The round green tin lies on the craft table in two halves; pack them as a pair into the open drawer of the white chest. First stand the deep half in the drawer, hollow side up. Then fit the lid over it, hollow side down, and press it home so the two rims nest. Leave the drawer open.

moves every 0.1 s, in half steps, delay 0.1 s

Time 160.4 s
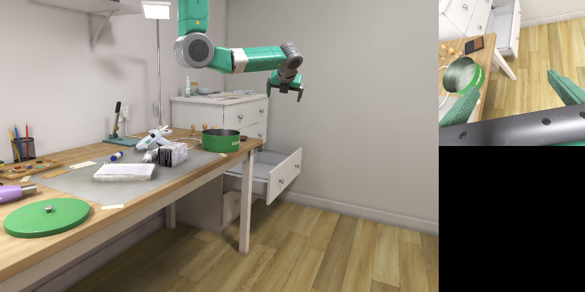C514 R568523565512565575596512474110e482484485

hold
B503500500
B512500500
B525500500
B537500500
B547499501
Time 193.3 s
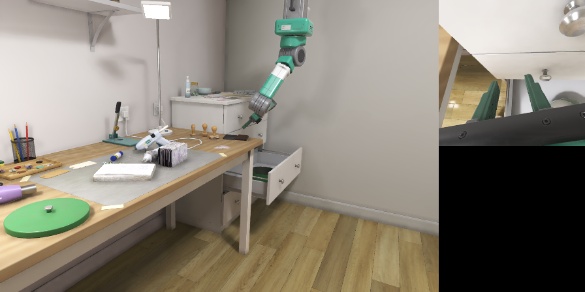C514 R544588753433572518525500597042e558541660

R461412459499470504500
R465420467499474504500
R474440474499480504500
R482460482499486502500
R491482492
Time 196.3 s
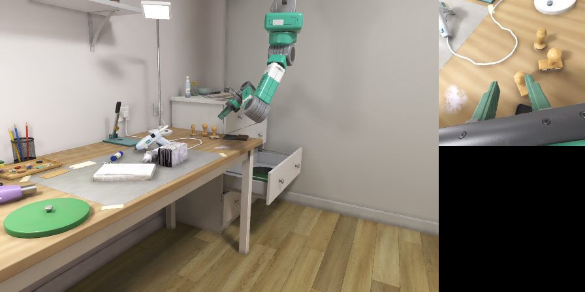C514 R500565678431570483476500597042e544542601

B436521541
B434523542
B433526543
B431530545
B431532545
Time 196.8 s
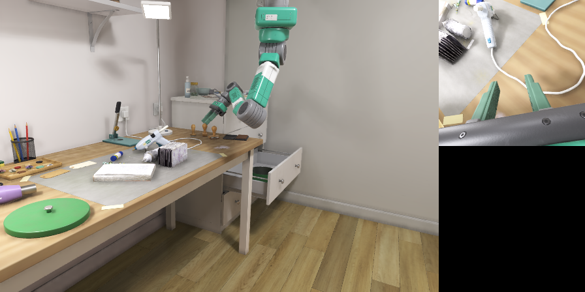C514 R479565634434570472462500592042e534542563

B432534546
B433537546
B435539545
B435542545
B437543545
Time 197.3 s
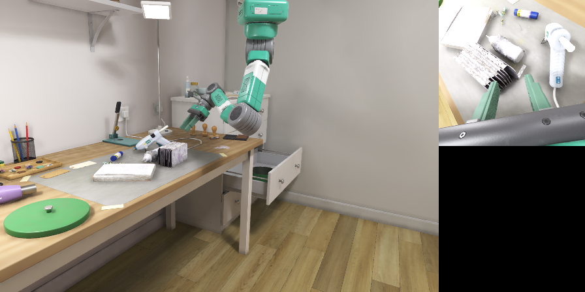C514 R460565589439570463448500585042e526542532

B441544544
B443546544
B446546543
B449546542
B453546540
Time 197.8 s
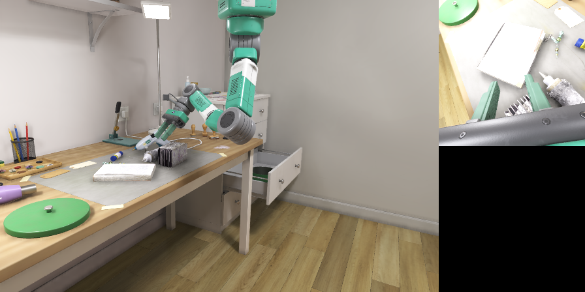C514 R442565541446570453435500576042e516542495

B456545538
B459544537
B463543535
B467542533
B470539531
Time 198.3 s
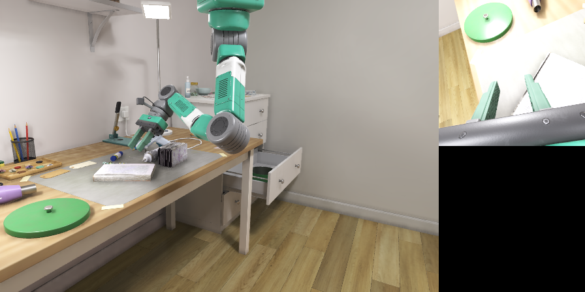C514 R428565500453570446425500566042e508542466

B473536529
B476534527
B480530524
B482527521
B485524519
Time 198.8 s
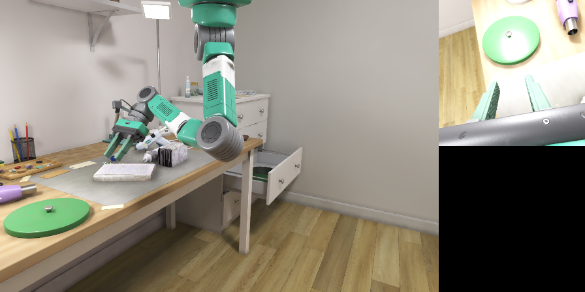C514 R420565472459570442418500558042e503542446

B488521516
B491517513
B493513510
B495509507
B497505504
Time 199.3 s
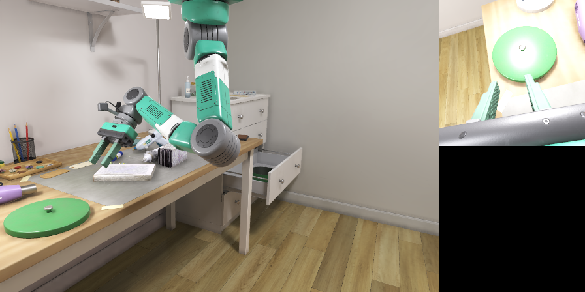C514 R416565457463570439415500553042e500542436

hold
hold
hold
hold
R491506492
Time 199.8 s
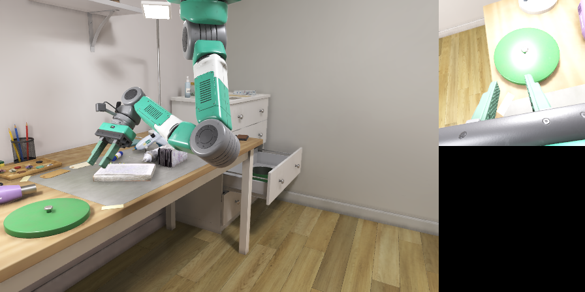C514 R415565456463570439415500552042e500542435

R480514483500502500500
R461528468500506500500
R447538453502508499500
R434544445502510499500
R431548441502510499500
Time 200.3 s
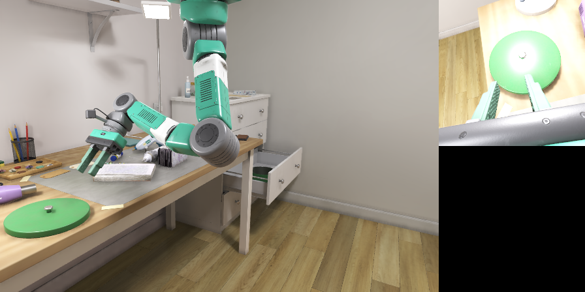C514 R408570449462571440416501555042e500541433

R433548443501510502500
R438544445501510502500
R452532458
R469518474502504499500
R485510490
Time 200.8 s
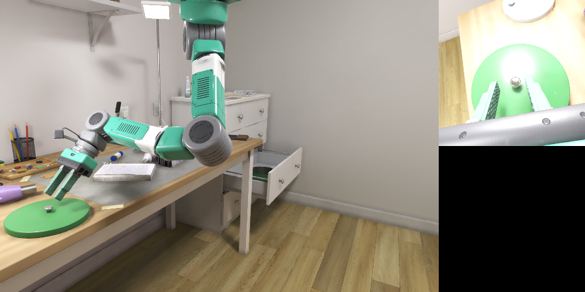C514 R391582435457571444421500561042e494540431

R494504495500502500500
hold
hold
R500504500
R499512498
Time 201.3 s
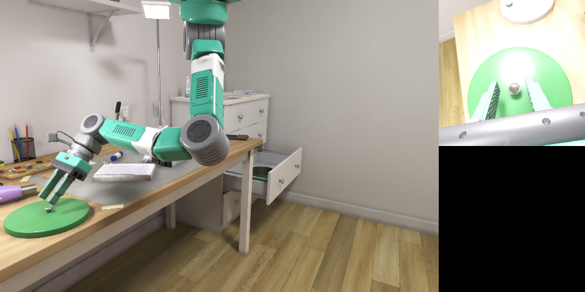C514 R390583434457571445421500562042e494540431

R499522496
R497530497
R498526499
R498518499
hold
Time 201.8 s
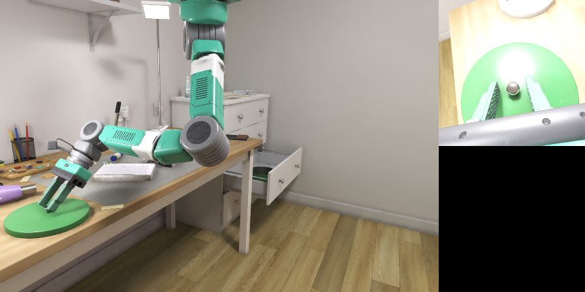C514 R389588434457571445421500562042e494540432

hold
hold
R500500500500500500460
R500500500500500500460
R500500500500500500460
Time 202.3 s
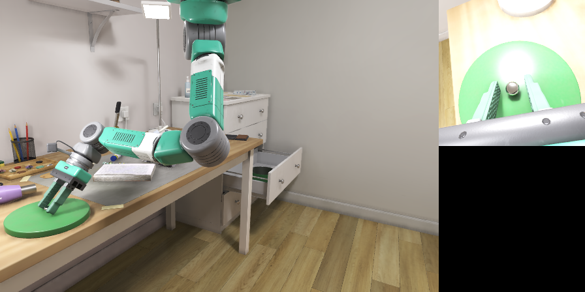C514 R389589433457571445421500562029e494540432

hold
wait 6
R500492500
R500478500
R500458506500502500500
R496438516500504500500
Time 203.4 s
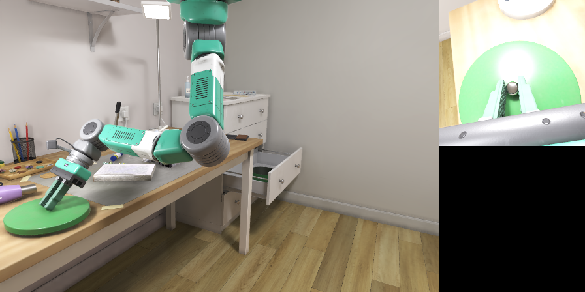C514 R389586434457572445421500562020e494540432

R494426537500510500500
R490426564500516500500e479498498
R487430583500520500500
R485432590501522502500
R485430590499522502500
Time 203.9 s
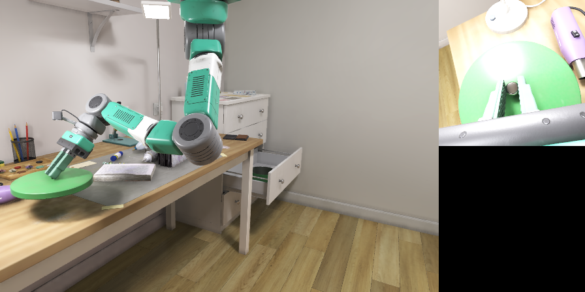C514 R387566451449572452432500573020e487539430

R486432587498522501500
R487434589500522500500
R488438585500522500500
R489446570500518500500
R491462548500512500500
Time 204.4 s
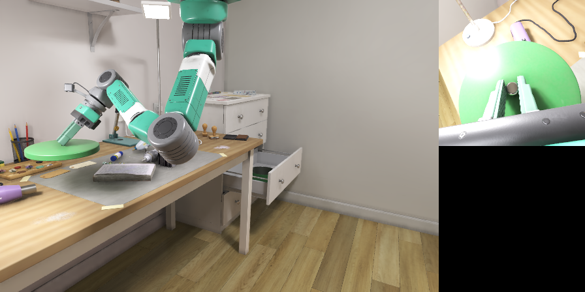C514 R384549472441571462446500584020e471539433

R495480526500506500500
R499492511
hold
R500500500
hold
B500499499
B501498494
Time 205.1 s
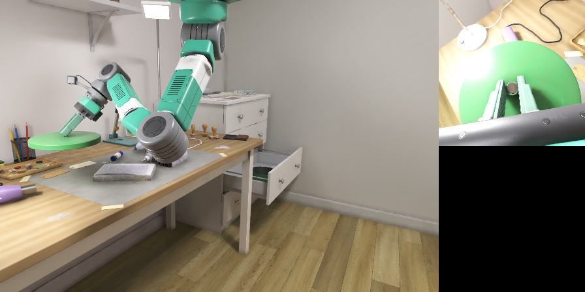C514 R384547476440571464449500586020e468539434

B502496488
B503493481
B505491475
B507489468
B508487462
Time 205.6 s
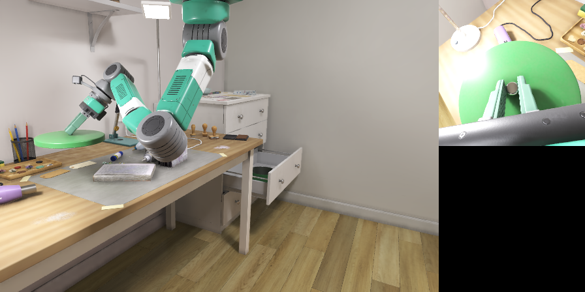C514 R385547484438571467453500588020e466539438

B510484456
B512482451
B515480446
B518478440
B520476436
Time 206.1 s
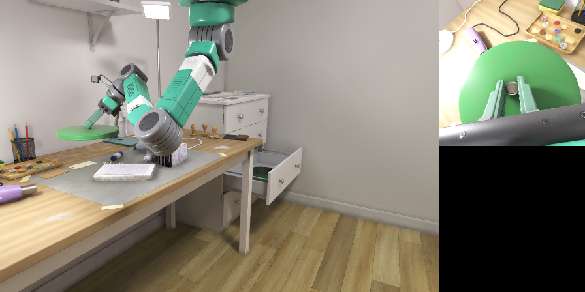C514 R389547511434571478469501595020e462539452

B523475432
B527474427
B531474423
B534474422
B537474420
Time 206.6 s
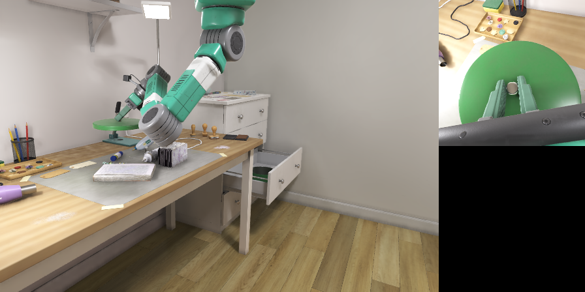C514 R406547560430571498497500600020e458539485

R502500501502502499500 B540476416
B543478414
B545480415
R499500498 B547483413
B548486413
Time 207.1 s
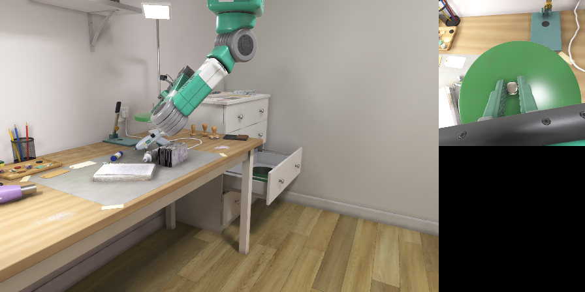C514 R434547611433572520529500596020e461539525

B548489413
B548492414
B547495416
B545499418
B543502420
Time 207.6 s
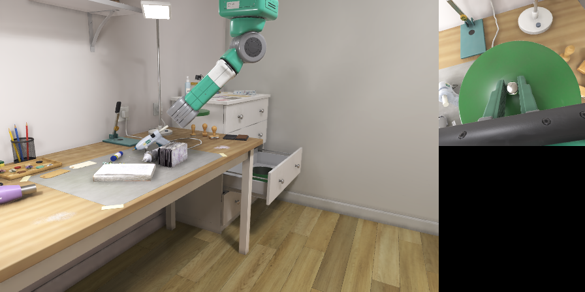C514 R472547657443571540557500582020e469539567

B541503423
B538505426
B534508430
B531509434
B528509439
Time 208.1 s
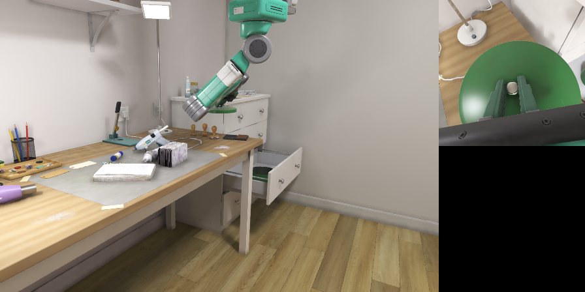C514 R504547686454571553576500565020e478539595

B524509444
B521508449
B517508455
B514508460
B512507466
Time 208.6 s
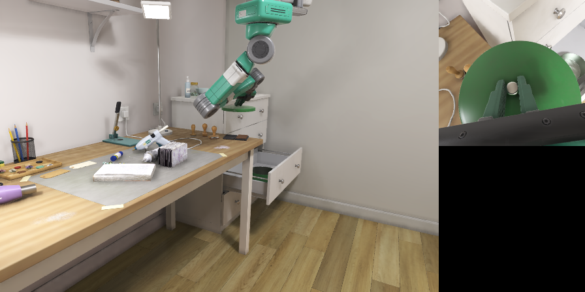C514 R534547703467571562588500547020e489539622

B510506472
B507505479
B505503485
B503501492
B502502497
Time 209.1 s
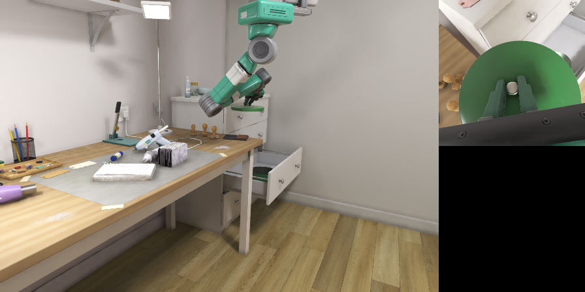C514 R546547708473572564592500539020e493539630

B506505500
B515510501
B525517500
B533524499
R501498504 B539528499
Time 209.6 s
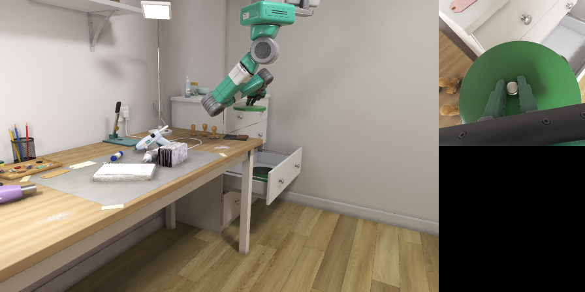C514 R550547716473571564592500539020e499539640

B545532500
B550536500
B553538500
B555539500
B556539500
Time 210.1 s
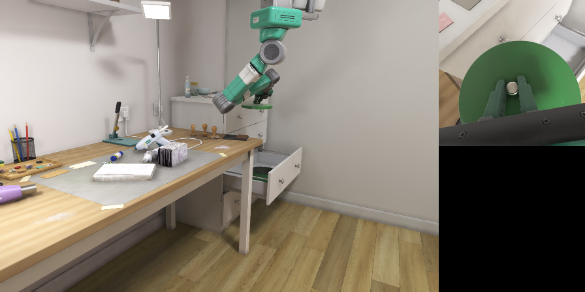C514 R566547744473571564592500539020e515539669

B555539499
B553538499
B550536500
B546533500
B540529500
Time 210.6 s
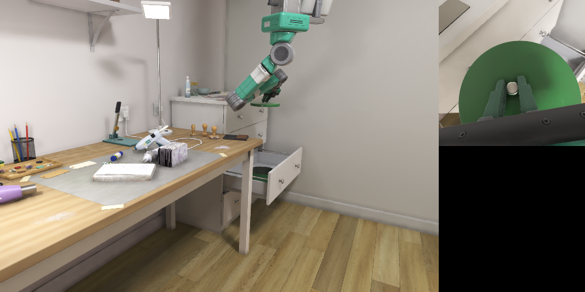C514 R582547772473571564592500539020e529539693

B533523500
B526518500
B517513500
B509506500
hold
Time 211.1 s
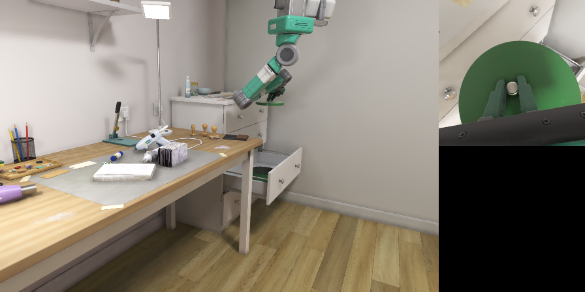C514 R592547790473571564592500539020e539539712

hold
hold
hold
R502502499
R500514500
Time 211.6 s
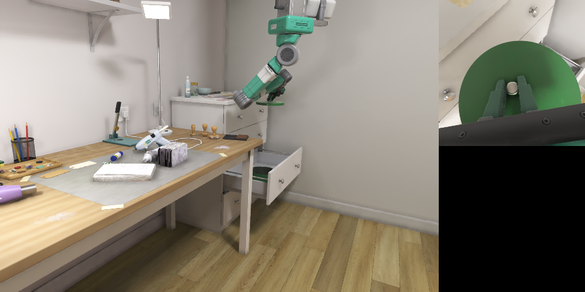C514 R592547789473572564592500539020e539539711

R500530500500502500500
R501556498500504500500
R503582497500506500500
R503598497500508500500
R503606497500508500500
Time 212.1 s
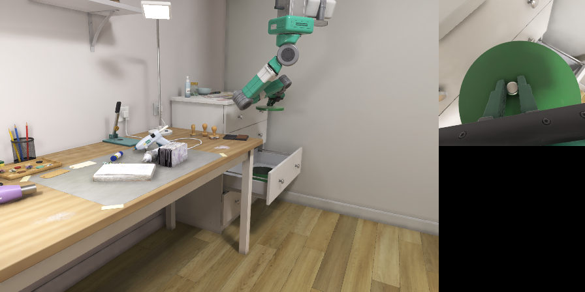C514 R592558789474571565593500537020e537539706

R503608497500508500500
R503610497499508498500
R503608495499508498500
R503608495500508500500
R503608497500508500500
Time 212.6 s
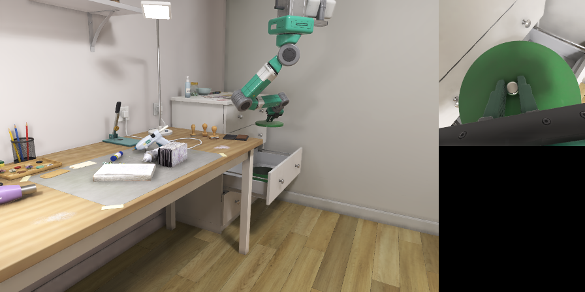C514 R593589789479571567595500530020e536540698

R503608497498508501500
R503606497498508501500
R503606497500506500500
R503608497499506498500
R503608497499508498500
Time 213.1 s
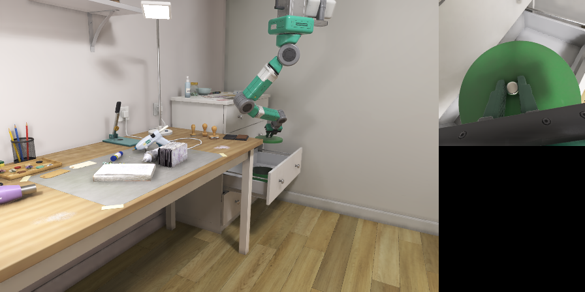C514 R594617788483571568597500524020e541545698

R499606498500508500500
R494604500500508500500
R485602505498510501500
R476602509498510501500
R472596512500508500500
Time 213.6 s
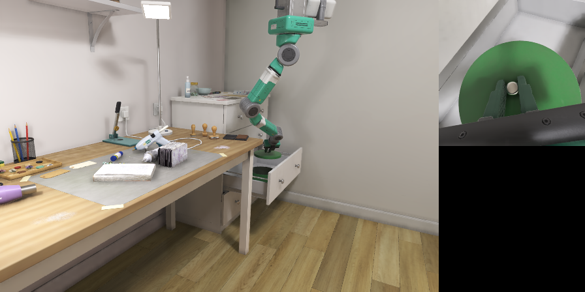C514 R593643788488571569599500517020e549550699

R474590510500508500500
R481576506500506500500
R488558503e553524503
R496538501
R499524498
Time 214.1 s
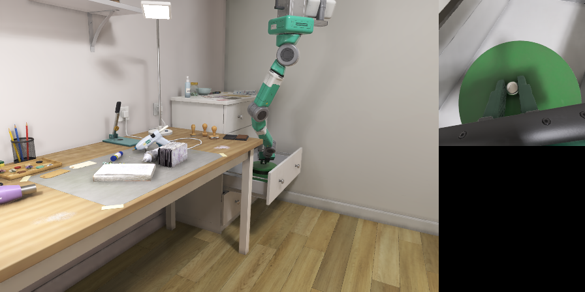C514 R587664791492571570599500511020e562556702

hold
hold
hold
hold
R499504502
R499510502
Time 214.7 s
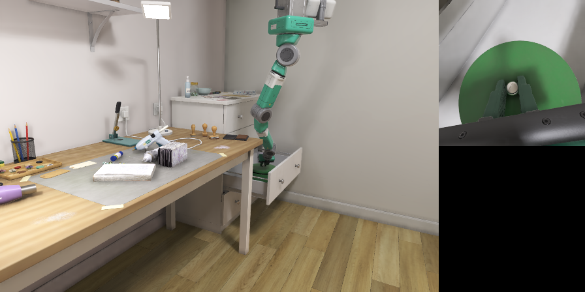C514 R587667790492571570599500511020e566558702

R501516502
R500520500
R499520498
R499518498
R499518498
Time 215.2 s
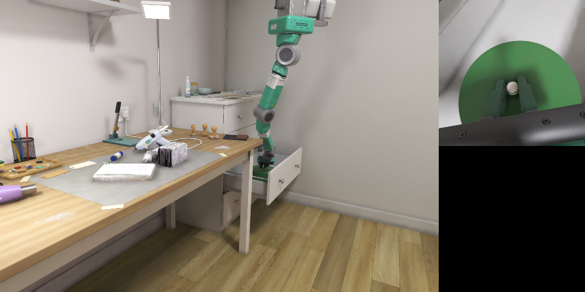C514 R587672791492571570599500511020e571559704

R499518498
R501518496
R500522492
R502524491
R502526491
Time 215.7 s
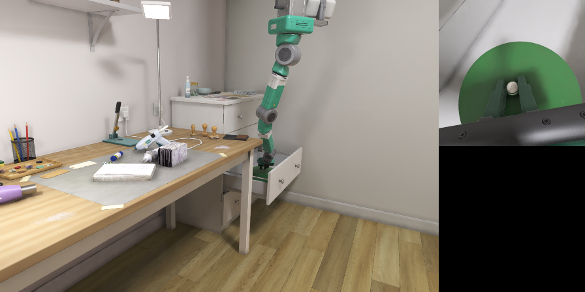C514 R587673791492570571599500511020e575559705

R500500494500500500500
hold
hold
hold
hold
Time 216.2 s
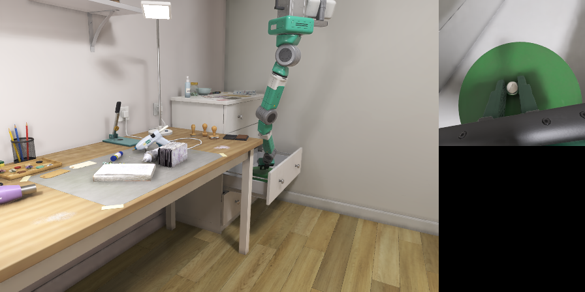C514 R587674790492569572599501511020e574560704

hold
R500496500
R501492502
R500492500
hold
